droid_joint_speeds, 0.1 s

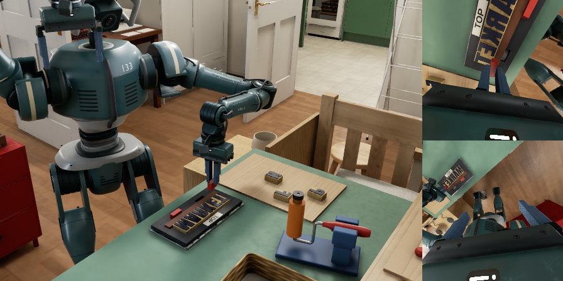R joints 158 29 -112 91 -32 105 -121, 318 -126 1328, 0 0 -100, 0 -100 0, 110. L joints 61 59 -66 127 77 -97 6, 357 224 932, 2 0 -100, -85 -53 -1, 13. Torso joints 408. Base. Camera 1369 -326 1627, -79 42 -44, 47 88 1

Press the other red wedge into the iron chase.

[0.00, 0.00, 0.00, 0.00, 0.00, 0.00, 0.00, 0.00, 0.06, -0.18, -0.37, 0.08, -0.15, 0.18, -0.07, 1.00, 0.001, 0.000, 0.000, 0.00]
